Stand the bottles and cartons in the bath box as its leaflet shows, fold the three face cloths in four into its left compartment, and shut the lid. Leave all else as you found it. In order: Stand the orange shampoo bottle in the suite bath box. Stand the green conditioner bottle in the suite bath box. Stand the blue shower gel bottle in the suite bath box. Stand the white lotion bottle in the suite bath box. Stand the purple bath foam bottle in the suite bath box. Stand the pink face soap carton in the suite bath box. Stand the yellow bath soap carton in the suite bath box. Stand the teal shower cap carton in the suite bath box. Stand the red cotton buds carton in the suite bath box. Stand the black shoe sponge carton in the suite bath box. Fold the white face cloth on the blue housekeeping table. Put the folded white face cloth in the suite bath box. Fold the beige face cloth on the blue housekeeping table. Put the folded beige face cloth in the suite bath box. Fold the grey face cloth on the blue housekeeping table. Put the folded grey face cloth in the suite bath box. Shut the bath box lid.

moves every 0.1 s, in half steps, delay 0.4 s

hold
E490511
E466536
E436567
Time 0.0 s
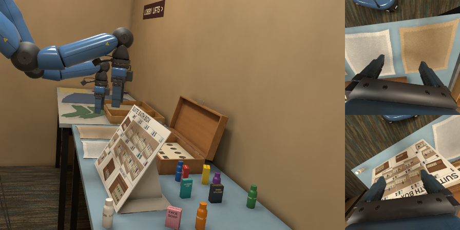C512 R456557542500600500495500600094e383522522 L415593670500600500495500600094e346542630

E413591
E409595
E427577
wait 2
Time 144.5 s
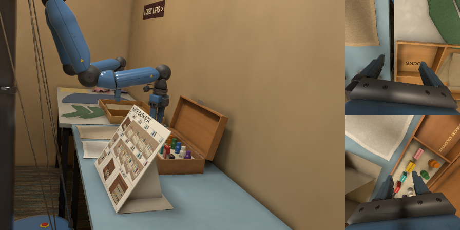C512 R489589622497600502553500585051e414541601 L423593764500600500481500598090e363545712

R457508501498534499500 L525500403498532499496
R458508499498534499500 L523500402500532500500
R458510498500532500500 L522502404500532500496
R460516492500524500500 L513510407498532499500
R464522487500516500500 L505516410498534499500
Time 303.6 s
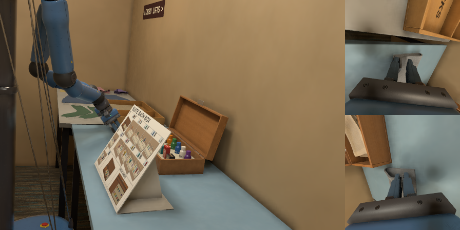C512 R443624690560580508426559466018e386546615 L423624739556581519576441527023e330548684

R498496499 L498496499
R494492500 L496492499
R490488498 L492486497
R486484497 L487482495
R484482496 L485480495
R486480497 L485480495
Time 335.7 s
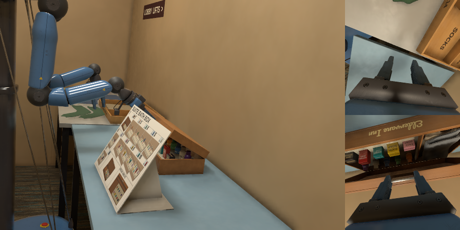C512 R485587629572564525467500594060e368564588 L400604745517598512581479555048e333564685

R489542496503500492500
R491542497503500492500
R492542497503500492500
R494542498503500492500
R496532499502500494500
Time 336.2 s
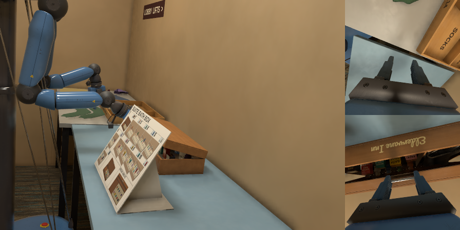C512 R480599628579555528467500594060e359562585 L400604745517598511581479555048e333564685

R498520499501500496500
R500510500
hold
hold
R500502500500500500520
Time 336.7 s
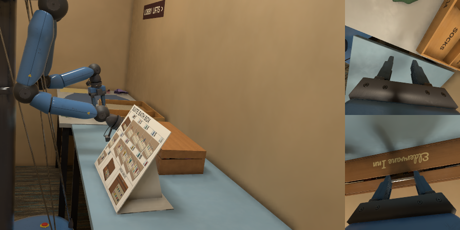C512 R478610627583548529467500594060e357562584 L400604745517598511581479555048e333564685

hold
hold
hold
hold
hold
R496496499
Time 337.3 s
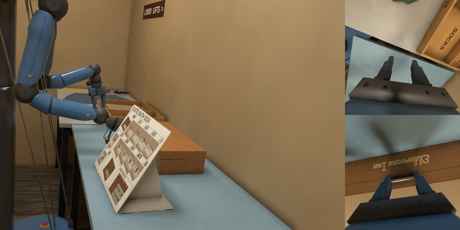C512 R478612627584546529467500594065e357562584 L400604745517598511581479555048e333564685

R491492497
R483488494
R476482491
R469478493499500502500
R466474494499500504500
R464470500497498508504
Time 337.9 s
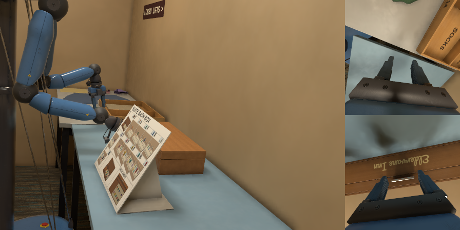C512 R477612626583547529467500594080e356562583 L400604745517598511581479555048e333564685

R462464510496496511500
R462460516495496515507
R462460518491496518500
R461458520491494518503
R458458521493494519500
